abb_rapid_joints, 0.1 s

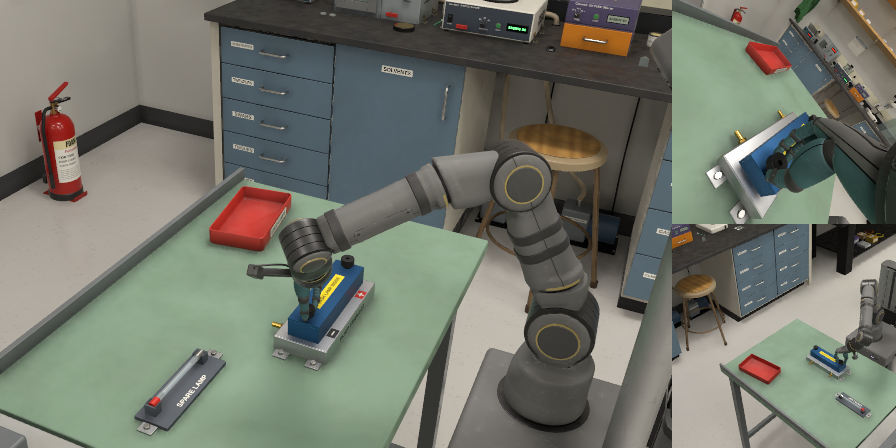R joints -2 19 29 99 -44 81 121, 457 82 86, 0 1 -100, 23 -97 -1, 17, tips 12 23 105, 19 53 106, 3 52 105. Torso joints 468. Base. Camera 43 1015 842, 32 -80 -50, -92 -40 5
MoveAbsJ [-1.8,18.7,29.0,99.0,-44.4,81.1,121.0], vmax, fine, tool0;
g_MoveTo 16.8;
Set_thumb [12.4,23.4,104.6];
Set_index [18.7,53.4,105.5];
Set_middle [2.9,52.2,105.3];
Set_torso [467.5];
Set_base [0.0,0.0,0.0];

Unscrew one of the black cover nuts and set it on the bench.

MoveAbsJ [6.1,2.6,30.2,117.3,-44.7,49.6,86.9], vmax, fine, tool0;
g_MoveTo 2.2;
Set_thumb [14.2,39.6,99.7];
Set_index [16.9,41.8,101.5];
Set_middle [3.4,46.2,103.1];
Set_base [0.1,0.0,0.0];
